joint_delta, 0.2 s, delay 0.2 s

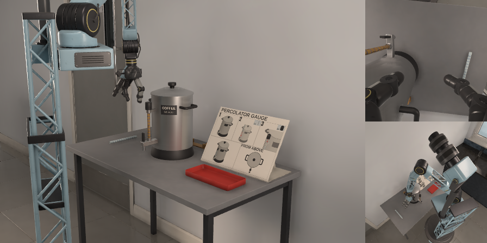R joints -50 49 7 119 -27 16 -35, 373 441 1061, 2 -5 -100, -43 90 -5, 75, tips 0 -54 176, 30 124 157, 0 44 178, -30 124 157. Torso joints 838. Base. Camera -147 -1867 1519, 32 92 -24, 94 -33 0

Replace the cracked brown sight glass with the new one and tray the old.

R572420507591485486439490t500505500i500501499m500498500r500501500 B500500500
